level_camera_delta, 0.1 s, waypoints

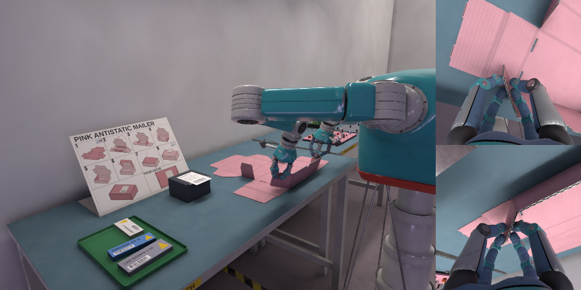R 421 415 1245, -24 95 20, -86 -30 40, 10, tips 0 -12 123, 13 0 123, 0 12 124, -17 0 124. L 211 415 1028, -19 96 23, -41 -29 87, 11, tips 0 12 123, 16 0 125, 0 -13 123, -14 0 124. Base. Camera 1282, -1 27 96, 100 5 0

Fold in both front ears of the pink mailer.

R477499492500453500490t500505500i495500500m500494500r505500499 L508499523500547499491t500495500i492500498m500505500r506500499 B500500500
